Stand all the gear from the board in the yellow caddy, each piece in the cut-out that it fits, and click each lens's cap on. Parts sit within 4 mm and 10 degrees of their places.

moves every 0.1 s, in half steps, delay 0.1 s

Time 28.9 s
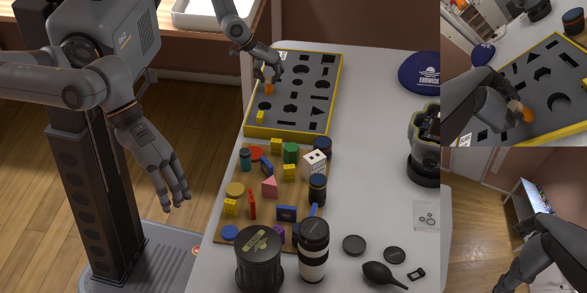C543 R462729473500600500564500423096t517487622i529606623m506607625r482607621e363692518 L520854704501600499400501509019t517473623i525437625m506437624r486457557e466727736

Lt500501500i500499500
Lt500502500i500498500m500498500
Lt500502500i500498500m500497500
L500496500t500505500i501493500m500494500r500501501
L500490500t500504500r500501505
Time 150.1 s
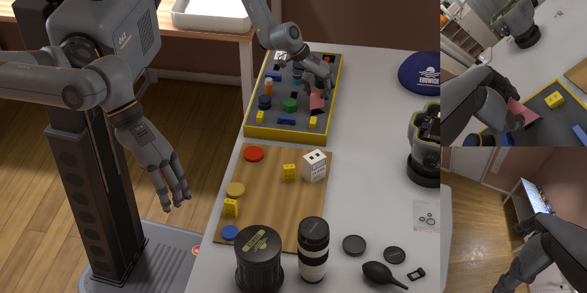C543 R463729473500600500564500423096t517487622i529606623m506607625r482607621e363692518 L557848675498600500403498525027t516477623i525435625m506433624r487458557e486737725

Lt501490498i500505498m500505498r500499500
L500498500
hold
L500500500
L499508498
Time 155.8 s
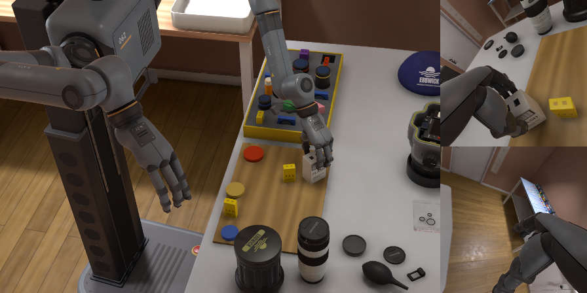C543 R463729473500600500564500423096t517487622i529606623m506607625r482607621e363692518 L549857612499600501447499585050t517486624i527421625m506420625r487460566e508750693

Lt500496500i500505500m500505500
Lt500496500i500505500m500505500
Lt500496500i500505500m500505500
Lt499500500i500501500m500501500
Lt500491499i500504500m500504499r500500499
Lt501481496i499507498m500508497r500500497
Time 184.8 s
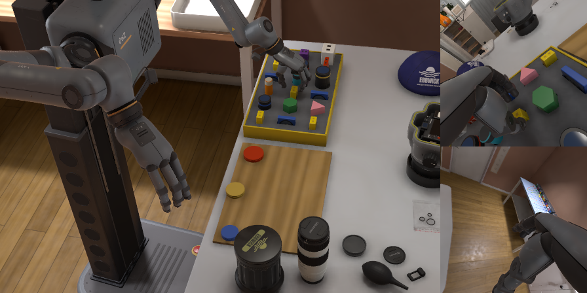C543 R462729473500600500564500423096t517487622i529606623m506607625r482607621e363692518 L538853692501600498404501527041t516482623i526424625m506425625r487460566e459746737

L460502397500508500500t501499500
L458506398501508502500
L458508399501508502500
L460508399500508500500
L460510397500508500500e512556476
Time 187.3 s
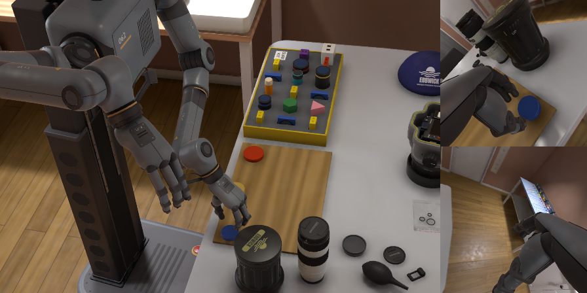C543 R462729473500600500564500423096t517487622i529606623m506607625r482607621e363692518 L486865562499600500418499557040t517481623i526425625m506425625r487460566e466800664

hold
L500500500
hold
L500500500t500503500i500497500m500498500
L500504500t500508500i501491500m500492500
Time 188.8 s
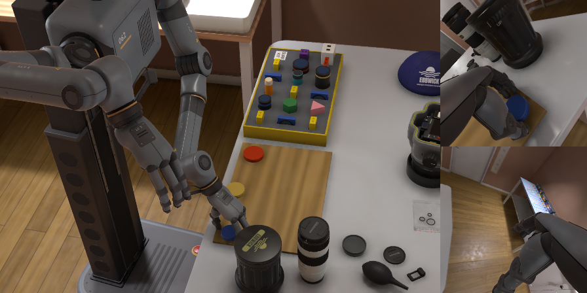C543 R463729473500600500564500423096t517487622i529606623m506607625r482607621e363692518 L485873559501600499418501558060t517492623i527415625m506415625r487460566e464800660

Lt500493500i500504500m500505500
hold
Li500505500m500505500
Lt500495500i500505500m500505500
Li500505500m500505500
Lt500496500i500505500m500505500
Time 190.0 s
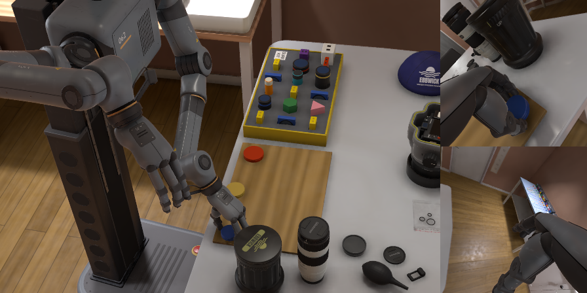C543 R462729473500600500564500423096t517487622i529606623m506607625r482607621e363692518 L485873559501600499418501557044t517484624i526424625m506424624r487460565e464800660

L505458526r500500497
L513460556500498500500e515496562
L521468584500494500500r500500497e515492585
L523478601500494500500e507488595
L526484609500494500500t501489498r500500497e501482601
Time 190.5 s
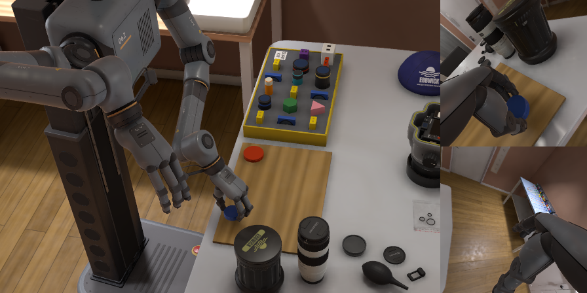C543 R462729473500600500564500423096t517487622i529606623m506607625r482607621e363692518 L488864572501600499417501555044t517484624i526424625m506424625r487460560e466800673

L526484609501494502500e498474600
L526484609501492502500e497466596
L523486608502492499500r500499499e496458592
L526486609502494499500
L526486609500494500500
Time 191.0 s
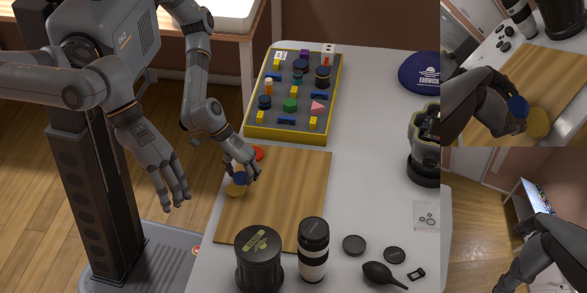C543 R463729473500600500564500423096t517487622i529606623m506607625r482607621e363692518 L495859602500600499413501550044t517484623i526424625m506424625r487459558e466792700

L526484609500494500500r500499499
L525484607502494499500e494430576
L527484609502492501500e497424571
L527486609501492502500e491418567
L526486609500494500500e489414559
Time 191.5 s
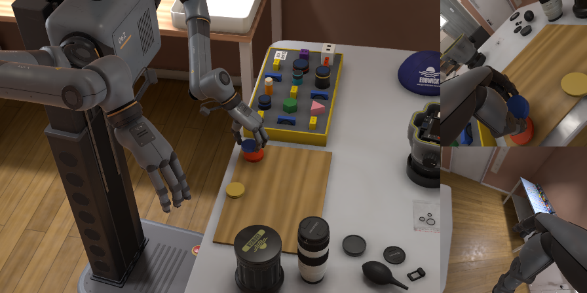C543 R462729473500600500564500423096t517487622i529606623m506607625r482607621e363692518 L502855631500600499411500545044t517484623i526424625m506424625r487458557e463774722

L526486609502494499500e489410551
L525486607500494500500e493408541
L526484609500492500500e490412532
L526486609502492501500e488416526
L526488609501494502500e488422518
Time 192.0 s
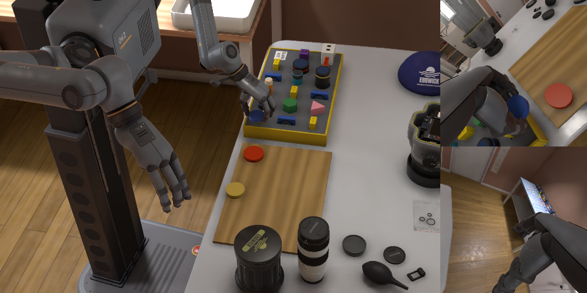C543 R463729473500600500564500423096t517487622i529606623m506607625r482607621e363692518 L509851661499600499408500539044t517484623i526424625m506424625r487458557e460750735

L524496603500494500500e489438511
L522504596500494500500e486458508
L519512576e485486504
L512520551502498499500
L505520526502498499500
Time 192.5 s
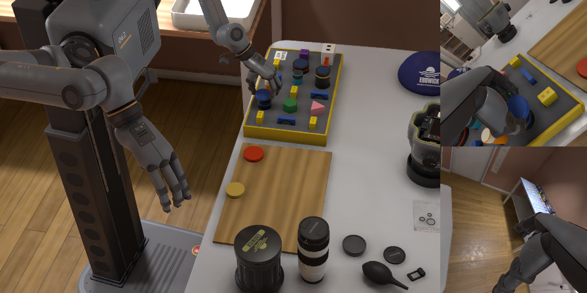C543 R463728473500600500564500423096t517487622i529606623m506607625r482607621e363692518 L515851685499600499406499535044t517484623i526424625m506424625r487458557e457736738

hold
L500502500
L500500500
hold
L500504500
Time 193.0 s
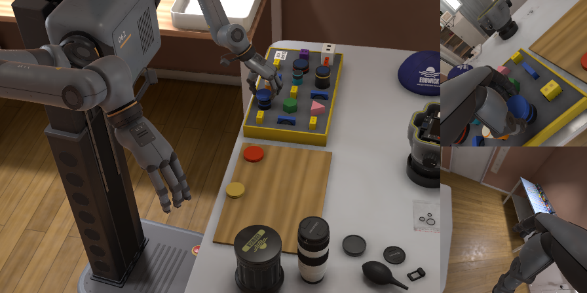C543 R462729473500600500564500423096t517487622i529606623m506607625r482607621e363691518 L515854687499600500406499534044t517484623i526424625m506424625r487458557e455738739

L502510499499500498500
L502516501
L500518500
L502516499
hold
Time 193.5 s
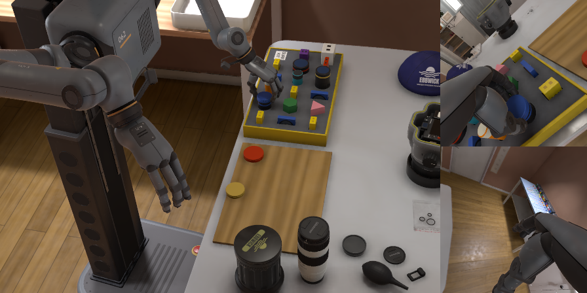C543 R462729473500600500564500423096t517487622i529606623m506607625r482607621e363691518 L515857687500600500406500534044t517484623i526424625m506424625r487458557e454742738

hold
hold
L499510502t500485498i500507499m500507498
L499520502t501474495i499513498m500512497r500500501
L500524500t503465490i499517496m500517495
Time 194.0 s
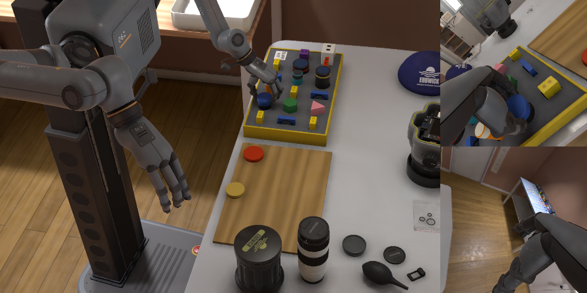C543 R462729473500600500564500423096t517487622i529606623m506607625r482607621e363691518 L515859687500600500406500534043t517484623i526425625m506425624r487458557e453743738

L498526501t503464489i499517496r500499500
Li499517496m500517495
L499516502t504464489
Lt504470491i499516497
hold
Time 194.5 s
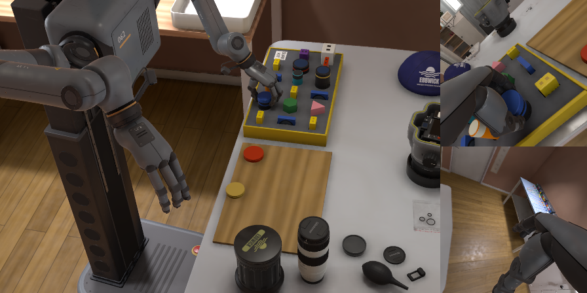C543 R462729473500600500564500423096t517487622i529606623m506607625r482607621e363691518 L515861687500600500406500534034t516478623i526427624m506427624r486457557e452747738

hold
L502502501
L501496502
L501496502
hold
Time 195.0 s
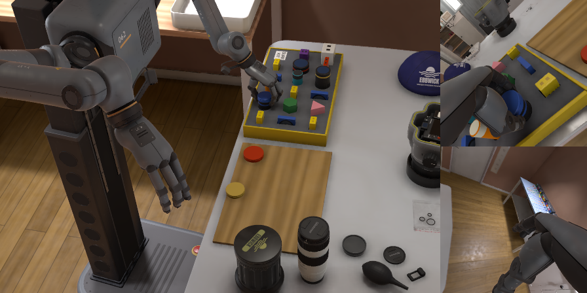C543 R463729473500600500564500423096t517487622i529606623m506607625r482607621e363691518 L515861687500600500406500534035t516478623i526427624m506427624r486457557e452746738

hold
hold
hold
Lt502484496i499509498m500508498
Lt499500500i500501500m500501500
Lt500501500i500499500m500499500
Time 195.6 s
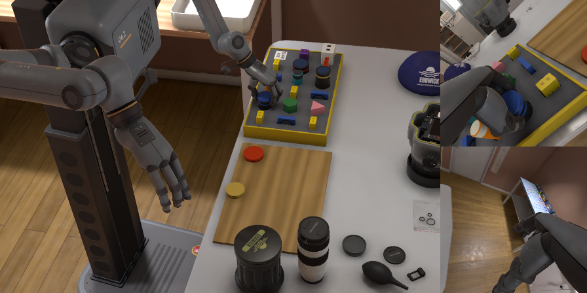C543 R463729473500600500564500423096t517487622i529606623m506607625r482607621e363691518 L515861687500600500406500534035t516478623i526427625m506427624r486457557e452746738

Lt500501500i500498500m500498500
Lt500501500i500498500m500498500
Lt500502500i500497500m500498500
Lt501509500i501492500m500492500r500501504
Lt501511500i501491500m500489500r500501505
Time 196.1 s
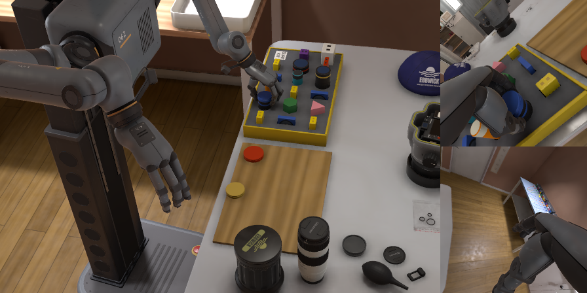C543 R462729473500600500564500423096t517487622i529606623m506607625r482607621e363691518 L515860687500600500406500534041t516482623i526424625m506424624r486457557e452746738

Lt501508500m500491500r500501505
Lm500497500r500501505
Lr500501504
Lr500501504
L500486500
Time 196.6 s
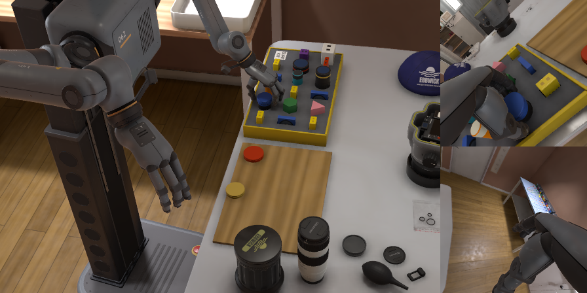C543 R463729473500600500564500423096t517487622i529606623m506607625r482607621e363691518 L515860687500600500406500534060t517492623i527415625m506415625r487459564e452746738

L498462499501500502500
L498456499
L498468499
L499484498
L500494500
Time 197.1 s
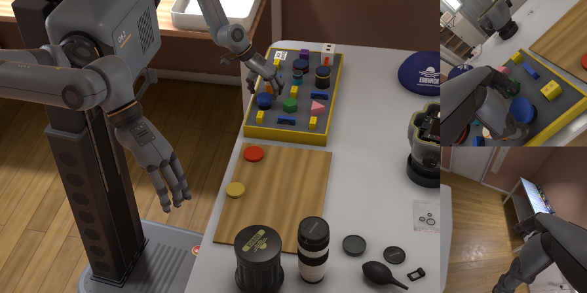C543 R463729473500600500564500423096t517487622i529606623m506607625r482607621e363691518 L515853687499600500406499534060t517492623i527415625m506415625r487459567e455738739

hold
hold
L500500500
Lt500493500i499506500m500506500
Lt500487500i499511500m500511500
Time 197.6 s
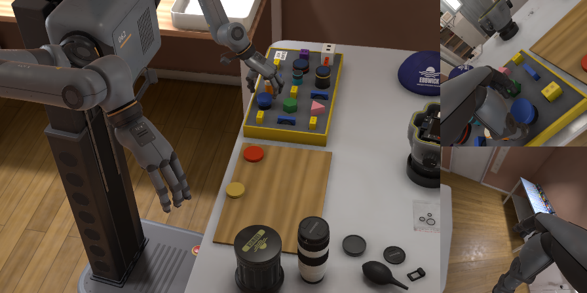C543 R463729473500600500564500423096t517487622i529606623m506607625r482607621e363691518 L515852687499600500406499534060t517492623i527415625m506415625r487459567e455737739

Lt500487500i499512500m500512500
Lt500489500i499512500m500512500
Lt500491500i499512500m500512500
Lt500492500i499510500m500511500
Lt500492500i499506500m500505500
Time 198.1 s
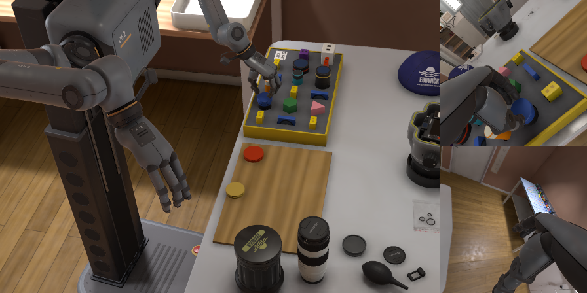C543 R463729473500600500564500423096t517487622i529606623m506607625r482607621e363691518 L515852687499600500406499534025t517475623i525434625m506433625r487459567e455737739

Lt500499499m500502499
Lt501489497i499508498m500507497r500500498
Lt500498500i500501500m500501500r500501500
Lt501494499i500504499m500503499
Lt501486496i499506498m500506498r500500498
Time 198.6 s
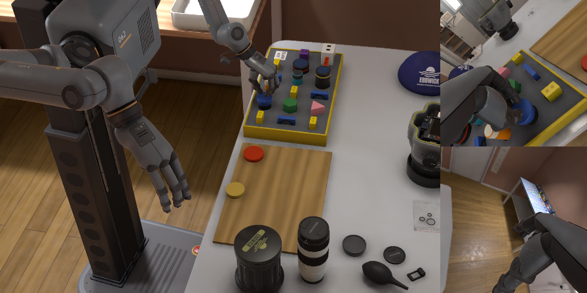C543 R463729473500600500564500423096t517487622i529606623m506607625r482607621e363691518 L515852687499600500406499534009t517466622i525441624m506440623r487460566e455737739

Lt500502501i500499500m500499501r500500501
L500502500t500497500i500501500m500502500r500499499
L500506500t499509503i501494502m500495502r500500502
L500510500
L501514502
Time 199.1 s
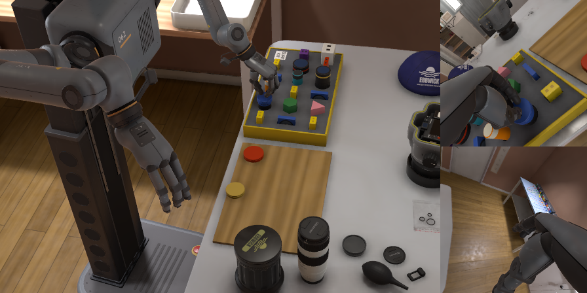C543 R462729473500600500564500423096t517487622i529606623m506607625r482607621e363691518 L515853687499600500406499534007t517464623i525441624m506441624r487460566e455737739

L499520502e501520498
L498522501
L496530501
L497532503i500498500
Li500497501m500499501
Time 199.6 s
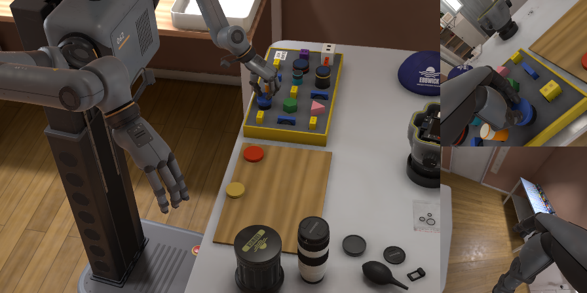C543 R461729472500600500564500423096t517487622i529606623m506607625r482607621e363692518 L515855686500600500406500534013t515469623i525440624m506439624r487460567e455740739

L497532505t502499501
Li500496501
Lt503499501m500498501
L497524505
L497508505i500495501m500498501
